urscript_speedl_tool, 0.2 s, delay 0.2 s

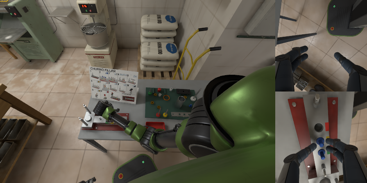R -206 846 349, 4 99 -16, -3 -16 -99, 23, tips 0 -20 145, 12 20 146, -12 20 146. L -241 839 -79, -11 96 25, 38 27 -88, 70, tips 0 44 145, 12 -43 147, -12 -43 147. Base. Head -28 54. Camera 1736, 0 81 58, 100 0 0

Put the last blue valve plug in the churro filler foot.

speedl(in_tool([0.059, 0.001, -0.083, -0.01, -0.06, 0.12]), a=5) # right
rq_move(208) # right
set_thumb([0.000, 0.000, 0.000]) # right
set_index([0.000, 0.000, 0.000]) # right
set_middle([0.000, 0.000, 0.000]) # right
speedl(in_tool([0.000, 0.000, 0.000, 0.00, 0.00, 0.00]), a=5) # left
rq_move(113) # left
set_thumb([0.000, 0.000, 0.000]) # left
set_index([0.000, 0.000, 0.000]) # left
set_middle([0.000, 0.000, 0.000]) # left
set_base([0.000, 0.000, 0.00])
set_head([0.00, 0.00])
